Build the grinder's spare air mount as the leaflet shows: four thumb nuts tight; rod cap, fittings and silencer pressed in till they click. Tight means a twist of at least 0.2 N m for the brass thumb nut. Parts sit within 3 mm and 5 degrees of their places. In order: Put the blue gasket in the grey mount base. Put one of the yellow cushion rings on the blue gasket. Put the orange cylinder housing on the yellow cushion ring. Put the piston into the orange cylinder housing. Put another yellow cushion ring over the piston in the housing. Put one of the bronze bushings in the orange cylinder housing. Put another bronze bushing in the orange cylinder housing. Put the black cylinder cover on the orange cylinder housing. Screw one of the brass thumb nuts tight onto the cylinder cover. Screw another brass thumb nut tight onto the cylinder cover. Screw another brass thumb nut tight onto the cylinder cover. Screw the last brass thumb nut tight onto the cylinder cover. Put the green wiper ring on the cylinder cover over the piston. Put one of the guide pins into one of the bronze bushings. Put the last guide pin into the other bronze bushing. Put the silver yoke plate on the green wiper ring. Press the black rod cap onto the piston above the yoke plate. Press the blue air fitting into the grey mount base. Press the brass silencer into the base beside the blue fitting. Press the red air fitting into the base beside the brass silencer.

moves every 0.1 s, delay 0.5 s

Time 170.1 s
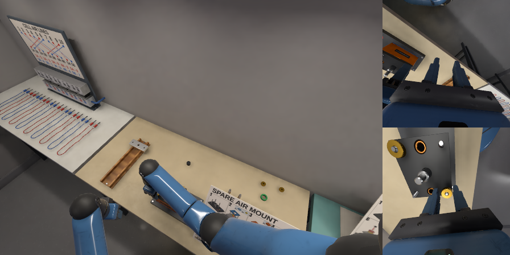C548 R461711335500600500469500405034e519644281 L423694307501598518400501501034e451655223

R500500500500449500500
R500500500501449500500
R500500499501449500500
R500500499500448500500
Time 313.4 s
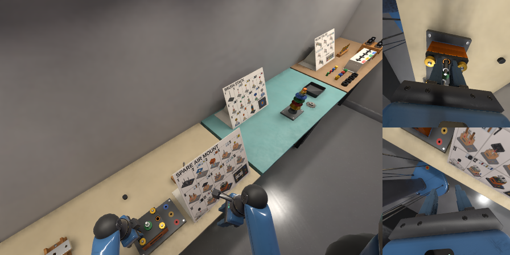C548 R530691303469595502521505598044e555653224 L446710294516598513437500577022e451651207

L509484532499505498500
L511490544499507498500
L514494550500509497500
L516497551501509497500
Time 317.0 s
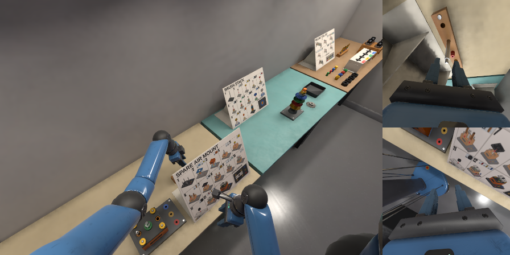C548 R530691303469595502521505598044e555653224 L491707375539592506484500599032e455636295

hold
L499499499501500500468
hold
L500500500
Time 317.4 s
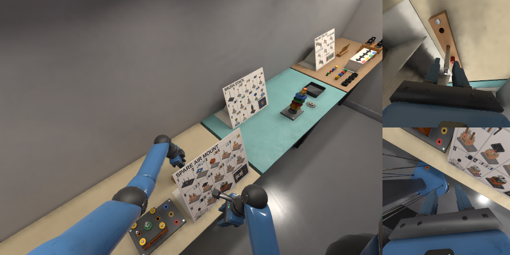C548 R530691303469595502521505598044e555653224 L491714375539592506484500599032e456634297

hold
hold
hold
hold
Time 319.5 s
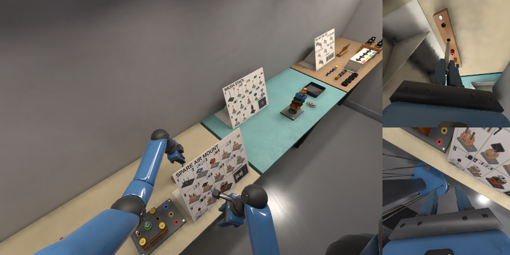C548 R530691303469595502521505598044e555653224 L489701374538592507483499599011e454638292

L478486457500489500500
L482486455499489499500
L486487454499490499500
L489488452499490499500
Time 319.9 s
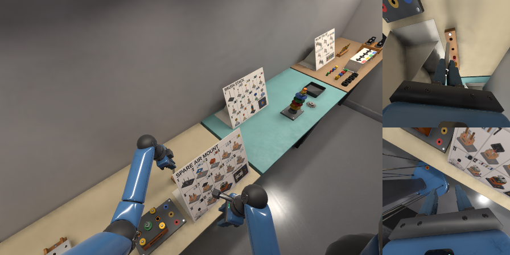C548 R530691303469595502521505598044e555653224 L477694361536592512470499596011e449648277

L492490450499490499500
L495493450500491500500
L496496451499492500500
L498502458499493500500
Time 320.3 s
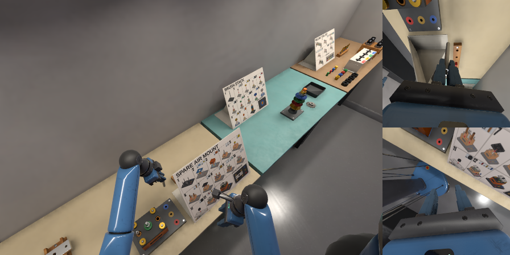C548 R530691303469595502521505598044e555653224 L468688341535592518455499589011e446655256

L499508468499495500500
L499513482499497500500
L500515495
L500510500
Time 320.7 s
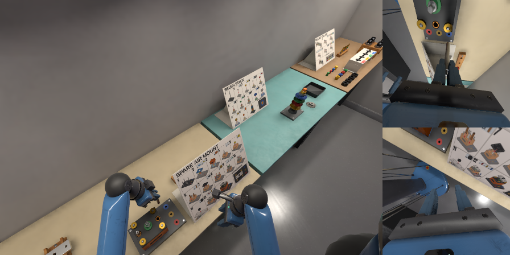C548 R530691303469595502521505598044e555653224 L464684320532592523443500582011e445657234

hold
hold
hold
hold
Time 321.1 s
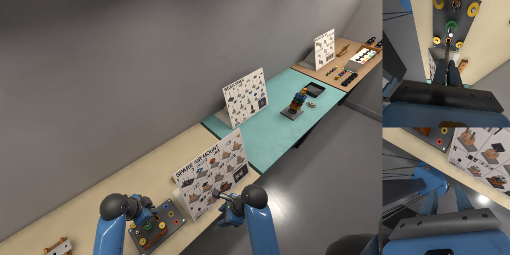C548 R530691303469595502521505598044e555653225 L464688308530592524437501578011e445654218

hold
L500500500501500500500
L501502500
L501504500
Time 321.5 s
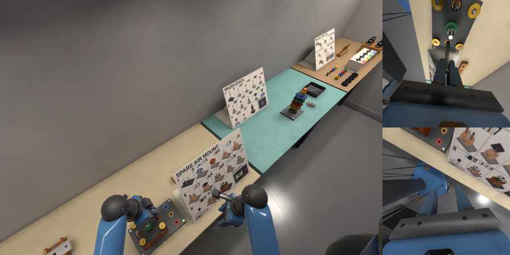C548 R530691303469595502521505598044e555653224 L464690308530592524437501578011e445654216

L500505500
L500505499
L500505499
L500505500
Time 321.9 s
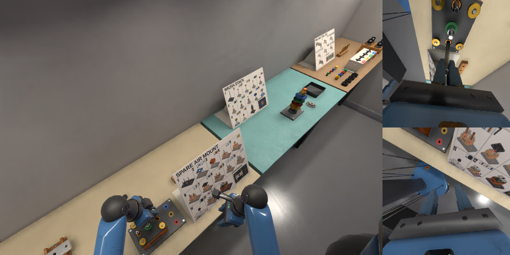C548 R530691303469595502521505598044e555653224 L464690308530592525437500578011e445654216

L500505500
L500503500
L500501500
hold
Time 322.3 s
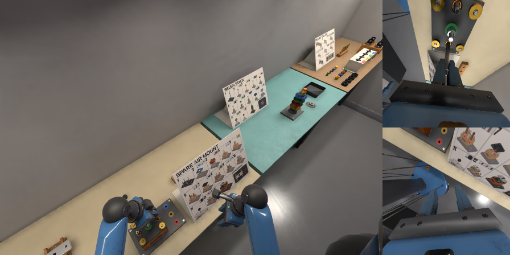C548 R530691303469595502521505598044e555653224 L464692308530592524437500578011e445654215

hold
L500508500
L500518500
L500525499
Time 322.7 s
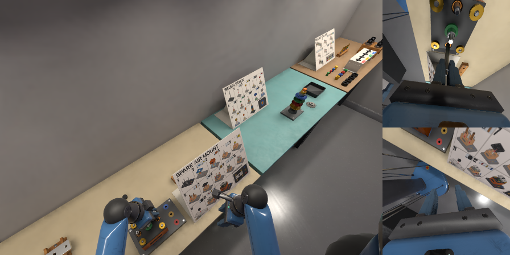C548 R530691303469595502521505598044e555653224 L464694308530592525437500578011e445654215

L500527499
L500524499
L500518499500500500515
L500510499500500500511
hold
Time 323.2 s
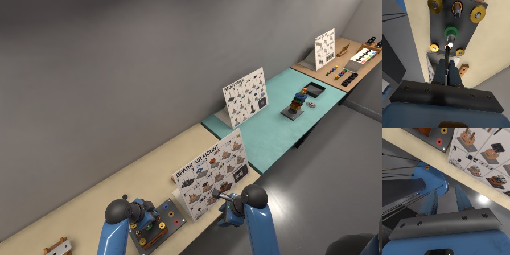C548 R530691303469595502521505598044e555653224 L464698308530592524437500578011e445654214

hold
hold
hold
hold
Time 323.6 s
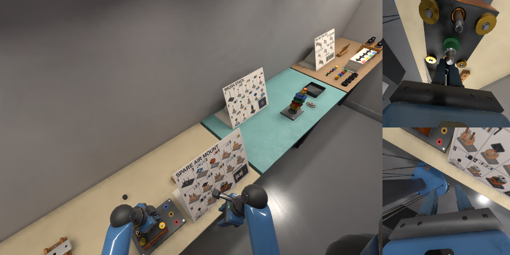C548 R530691303469595502521505598044e555653224 L464709308531592525437500578011e445653213

hold
L500490501
L500480500
L499475500
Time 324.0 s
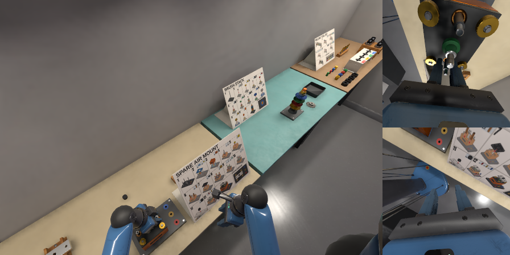C548 R530691303469595502521505598044e555653224 L464709308530592525437500578022e445653213

L497475499499500500540
L488481495496500501540
L476488491493500501540
L463495487491501502540
L454501484490501503536
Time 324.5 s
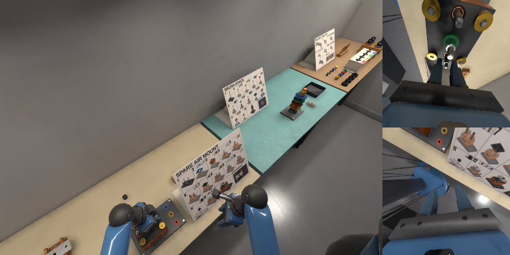C548 R530691303469595502521505598044e555653224 L464704308530592525437500578022e445653213

L451506483490501503500
L450508484491500504500
L449510485493500505500
L450512486494501505500
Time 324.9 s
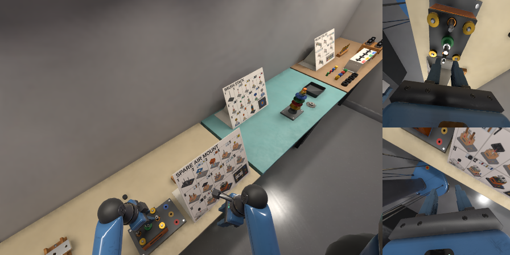C548 R530691303469595502521505598044e555653224 L456696305529594518437505578035e447654215

L450513486495501505500
L450513487497500505500
L450514487497500505500
L450515487498500506500
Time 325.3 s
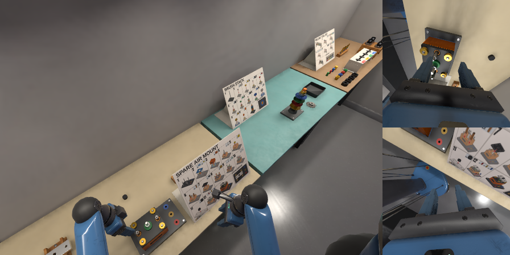C548 R530691303469595502521505598044e555653224 L435699298525597505437512577063e452655222

L450515487499501506500
L450515487499501506500
L450515488500500506500
L450516488500500506500
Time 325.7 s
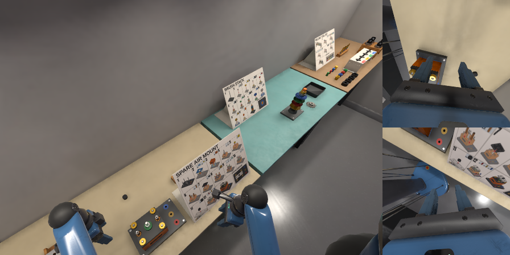C548 R530691303469595502521505598044e555653224 L413704292519598499437513577063e452656230

L450516487500500506500
L450515487501501506500
L452515488501501506500
L457516489501500505500
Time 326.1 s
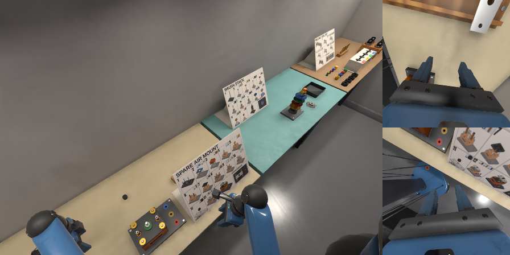C548 R530691303469595502521505598044e555653224 L391711286512599498437509577063e447657237

L469515491501500504500
L480513494501500503500
L491508498
hold
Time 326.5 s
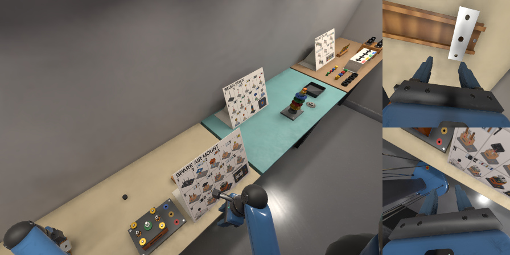C548 R530691303469595502521505598044e555653224 L369718281504600499437504577063e438656242

hold
L501506500
L501513500499501500500
L500514501
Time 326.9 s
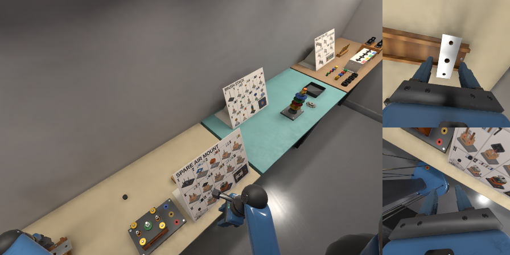C548 R530691303469595502521505598044e555653224 L358724278500600500436500577063e430655245

L500512500
L500507500
hold
hold
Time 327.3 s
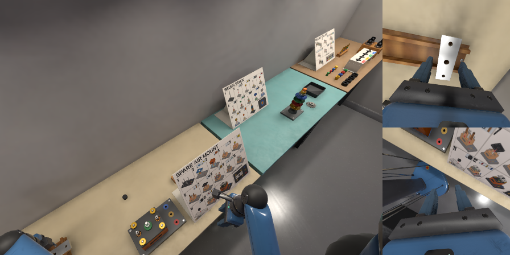C548 R530691303469595502521505598044e555653224 L357726278500600500437500577063e429655245

L501500499500500500460
L501500499500500500460
L500500500500500500460
L500500500500500500460
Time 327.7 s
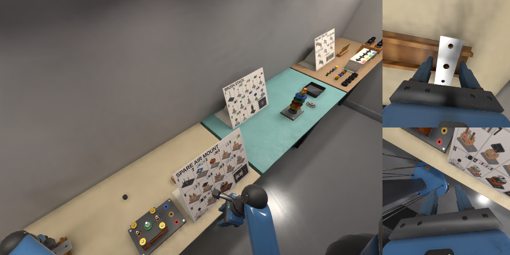C548 R530691303469595502521505598044e555653224 L358730278500600500437500578063e429655245

L500500500500500500460
L500500500500500500490
L500500500500500500490
L500500500500500500490
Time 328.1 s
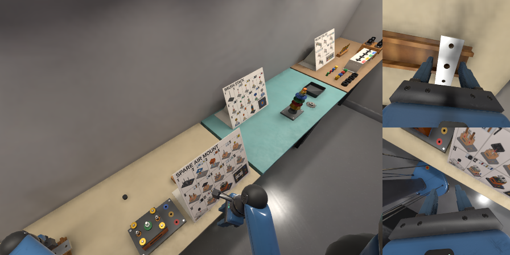C548 R530691303469595502521505598044e555653224 L358730278500600500437500578055e429655245

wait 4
L501492500
L504484501
L515479505
L527478509
L537478512
L543479514499500499500
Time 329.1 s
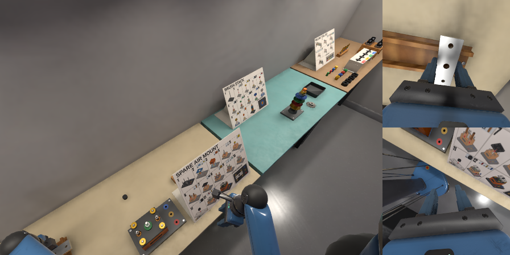C548 R530691303469595502521505598044e555653224 L358730278500600500437500578044e429655245

L546480514
L546481514
L546483513500499499500
L546483512
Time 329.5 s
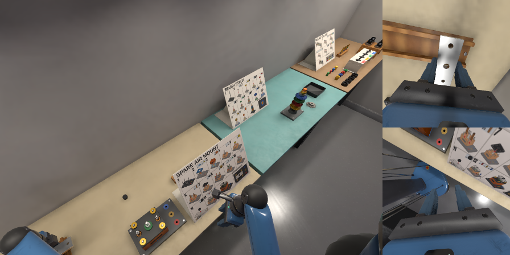C548 R530691303469595502521505598044e555653224 L364722280499600500437500578044e435656243

L547483512
L547483513
L547483512
L547484511
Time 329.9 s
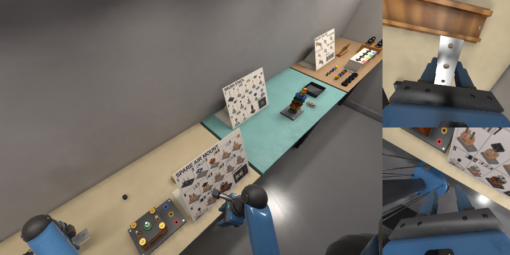C548 R530691303469595502521505598044e555653224 L384713286500600499437501578044e446657237

L548484511
L548485511501500498500
L548485510
L549486509
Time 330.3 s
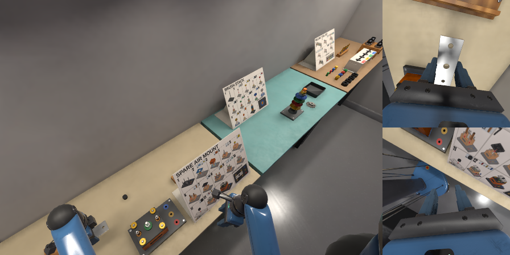C548 R530691303469595502521505598044e555653224 L404706292500600498437501577044e452656229

L549488508500500500500
L547490508
L539495506501500500500
L529502504
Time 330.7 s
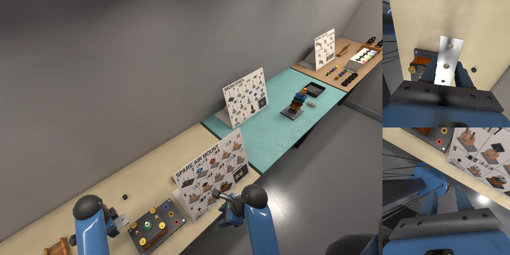C548 R530691303469595502521505598044e555653224 L425699296500600499437501577044e451655222

L516509503
L506512502
L501509500
hold
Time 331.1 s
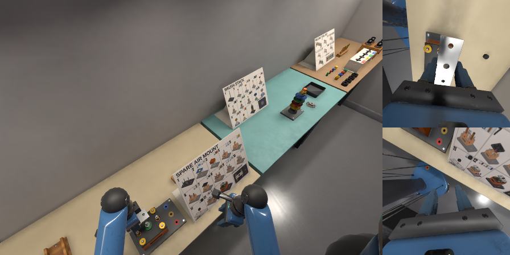C548 R530691303469595502521505598044e555653224 L447693299500600499437500577044e445655223

hold
hold
L501500501
L502501502499501501500
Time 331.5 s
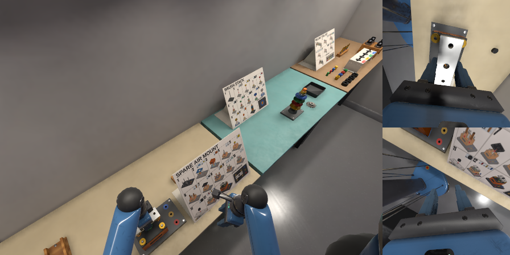C548 R530691303469595502521505598044e555653224 L455697301500600500437500577044e443655223

L502502501
L500503500
L500504500
L500505500
L500505500
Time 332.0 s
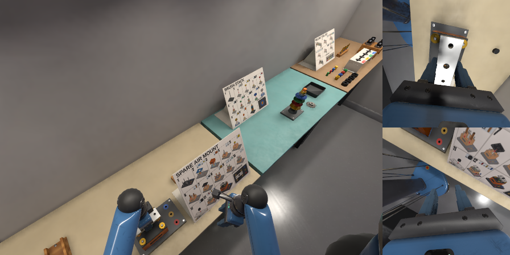C548 R530691303469595502521505598044e555653224 L455698301500600500437500577044e443655223

L500504499
L500504500
L500504500
L500504500
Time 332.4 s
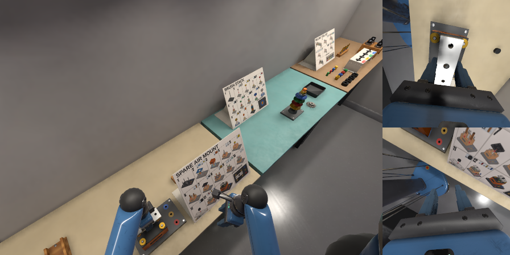C548 R530691303469595502521505598044e555653224 L455699301499600499437500578044e443656224

L500505500
L500505500
L500504500
L500503500
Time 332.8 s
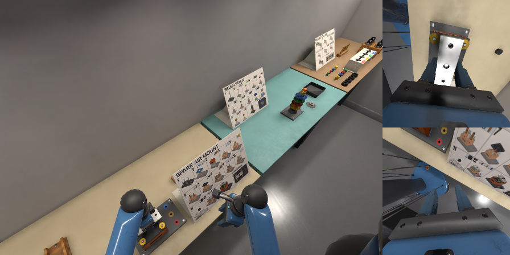C548 R530691303469595502521505598044e555653224 L455702301499600499437500578044e443655224

hold
hold
hold
L500499500500500500514
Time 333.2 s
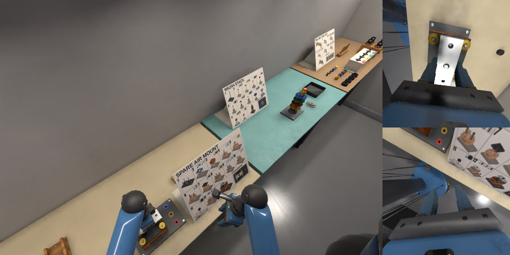C548 R530691303469595502521505598044e555653224 L455704301499600499437500578044e443655223

L500499500500500500512
hold
hold
hold
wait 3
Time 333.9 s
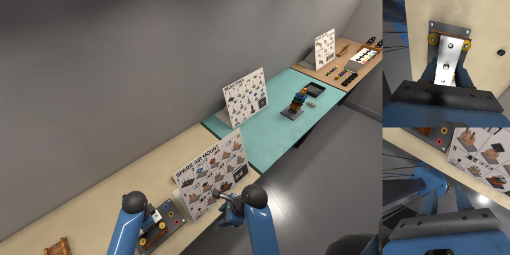C548 R530691303469595502521505598044e555653224 L455705301499600499437500578044e443655223

L500491500
L499481501500500500488
L491477508500497498500
L482480517499494497500
L473492526499491496500
L467505532500488496500
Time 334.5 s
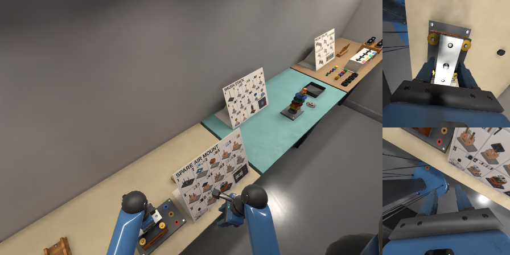C548 R530691303469595502521505598044e555653224 L455705301499600499437500578056e443655223

L466517532502487497500
L467525531503487499500
L468530529504488499500
L470532527505488500500
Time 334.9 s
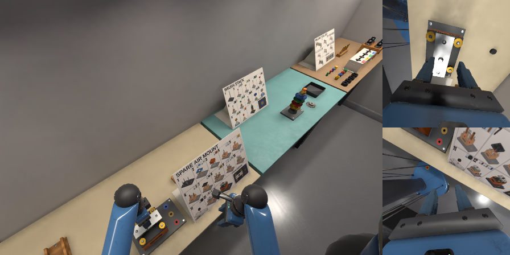C548 R530691303469595502521505598044e555653224 L451696305502600499434502575051e445656228

L470533527506488501500
L471533528506488500500
L471533527505489500500
L473530525504490500500
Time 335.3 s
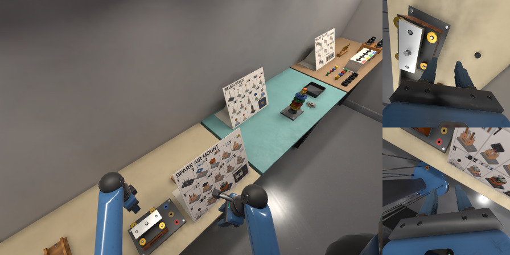C548 R530691303469595502521505598044e555653224 L437702319507600501421505561044e445657240

L481524518504493500500
L489518511503496501500
L496510504
hold
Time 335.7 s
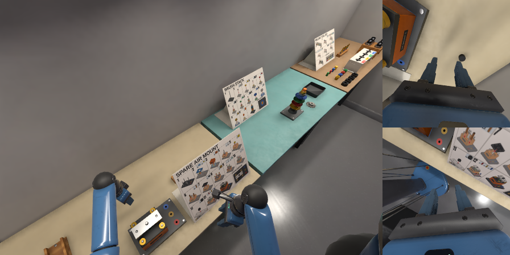C548 R530691303469595502521505598044e555653224 L423717331507599510411502546044e442656249

L501500499500500500500
L500500500
hold
hold
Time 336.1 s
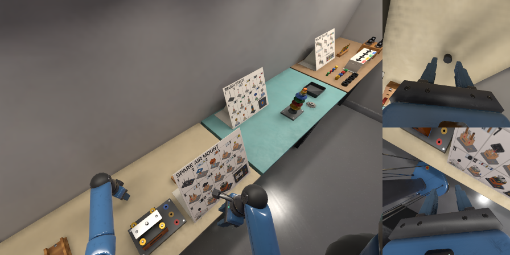C548 R530691303469595502521505598044e555653224 L414728339506599515407500536044e438654257

hold
L501506501
L501512502
L500514501
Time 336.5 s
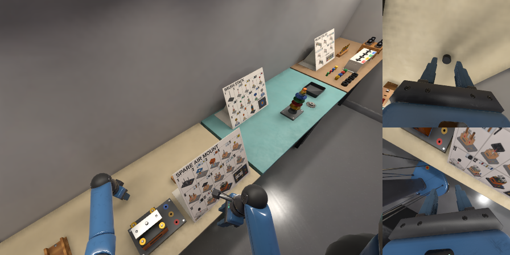C548 R530691303469595502521505598044e555653224 L414729340506599516407500536044e438654257

L500512501
L500507500
hold
hold
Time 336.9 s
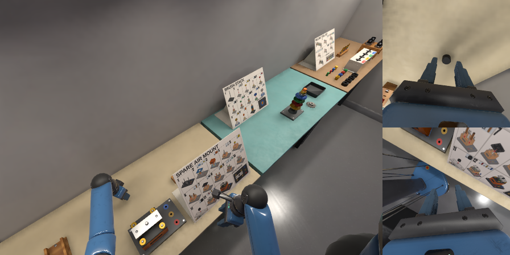C548 R530691303469595502521505598044e555653224 L414730340506599516407500536044e438654258

L500499500500500500460
L500499500500500500460
L500500500500500500460
L500500500
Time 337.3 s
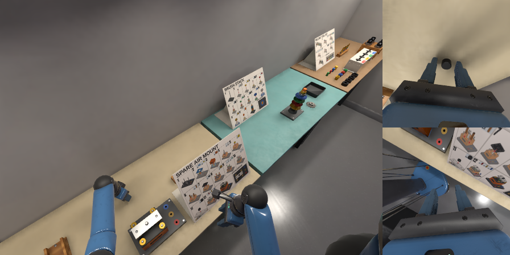C548 R530691303469595502521505598044e555653224 L414735340506599516407500536044e437654259

hold
L500499500500500500469
hold
hold
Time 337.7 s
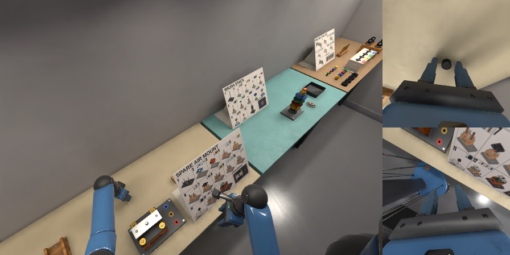C548 R530691303469595502521505598044e555653224 L414735340506599516407500536044e437654260

hold
hold
hold
hold
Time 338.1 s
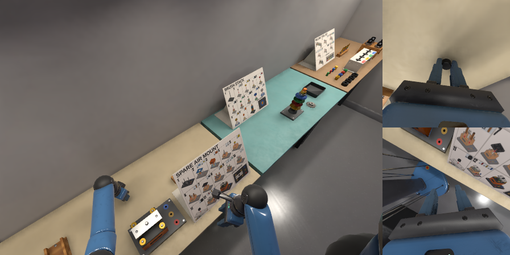C548 R530691303469595502521505598044e555653224 L414735340506599516407500536023e437654259

L501492499
L503482496500501500500
L511475489500504500500
L519471482500507500500
L525469477500509500500
L528469474500511500500
L529470473499511500500
